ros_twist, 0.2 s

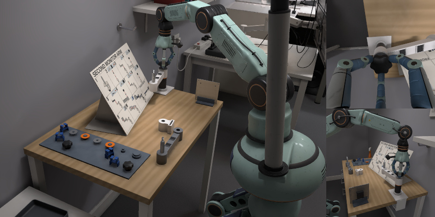R 543 -349 939, 0 0 -100, 56 83 -1, 43, tips 0 -28 146, 26 15 146, -25 16 145. Base. Camera -130 1076 1529, 37 -80 -48, -90 -44 5

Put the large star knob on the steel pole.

twist: {linear: {x: 0.000, y: -0.002, z: 0.004}, angular: {x: -0.01, y: 0.00, z: -1.97}}
gripper: {position: 0.028}
thumb: {thumb_x: 0.000, thumb_y: 0.000, thumb_z: 0.000}
index: {index_x: 0.000, index_y: 0.000, index_z: 0.000}
middle: {middle_x: 0.000, middle_y: 0.000, middle_z: 0.000}
cmd_vel: {linear: {x: 0.000, y: 0.000}, angular: {z: 0.00}}
